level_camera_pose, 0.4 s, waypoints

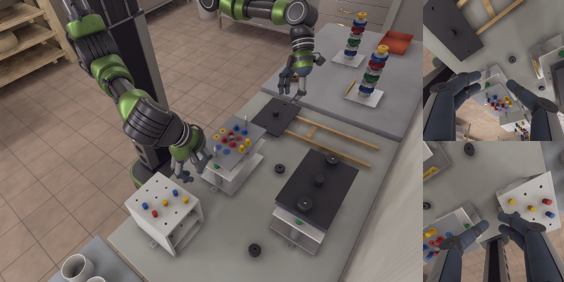R -97 567 419, -1 100 0, -87 0 -50, 15, tips 0 -16 145, 12 16 146, -12 16 146. L 204 546 691, -20 98 -9, 25 -4 -97, 43, tips 0 31 145, 12 -29 147, -12 -29 146. Base. Camera 800, -6 73 68, 100 9 0
R476642355499600500413500450015t500500500i500500500m500500500 L551636423480598491525496403043t500500500i500500500m500500500 B500500500

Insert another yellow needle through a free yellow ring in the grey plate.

R469655345500600500412500452015i500499500 L551636423480598491525496403044m500501500
